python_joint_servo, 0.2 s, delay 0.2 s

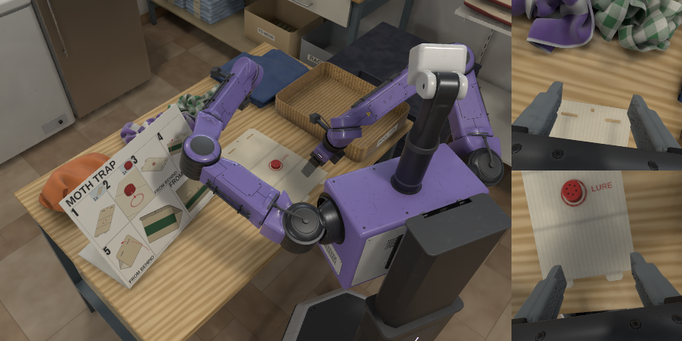R joints 121 18 76 125 69 77 58, 357 48 886, 32 17 -93, 47 -88 0, 79. L joints 107 39 78 86 50 100 44, 633 228 921, 35 18 -92, 47 -88 0, 81. Torso joints 625. Base. Camera -446 565 1921, 61 -25 -75, -37 -93 1
right.servo_j([2.106, 0.307, 1.323, 2.180, 1.202, 1.351, 1.018])
right.gripper.move(0.079)
left.servo_j([1.874, 0.684, 1.353, 1.499, 0.876, 1.742, 0.763])
left.gripper.move(0.081)
torso.move(0.625)
base.move(0.000, 0.000, 0.000)

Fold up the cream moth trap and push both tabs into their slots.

right.servo_j([1.990, 0.278, 1.264, 2.104, 1.394, 1.428, 0.834])
left.servo_j([1.726, 0.573, 1.370, 1.187, 1.096, 1.768, 0.541])
